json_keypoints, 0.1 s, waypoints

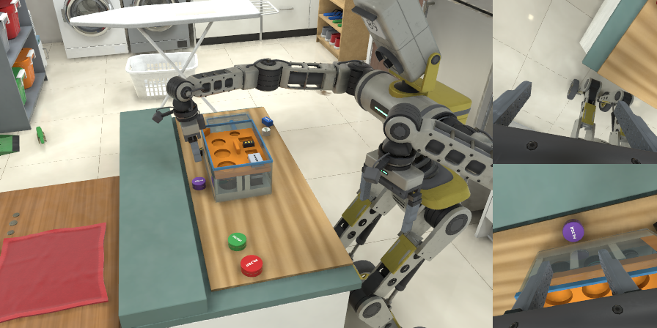R 595 -227 141, -12 2 -99, -15 -99 0, 62. L 331 318 250, 0 0 -100, 16 -99 0, 110. Base. Camera 864 890 871, -30 -77 -56, -93 37 -2
{"right": {"points": [609.8, -229.3, 260.2, 601.0, -186.2, 141.3, 588.8, -267.0, 141.0]}, "left": {"points": [330.5, 317.5, 370.4, 341.1, 253.8, 250.1, 320.1, 382.1, 250.6]}, "base": [0.0, 0.0, 0.000]}

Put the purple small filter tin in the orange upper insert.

{"right": {"points": [614.3, -229.0, 188.8, 606.0, -186.5, 69.6, 593.8, -267.4, 69.7]}, "left": {"points": [330.6, 317.1, 370.5, 341.1, 253.4, 250.3, 320.1, 381.7, 250.7]}, "base": [0.0, 0.0, -0.001]}
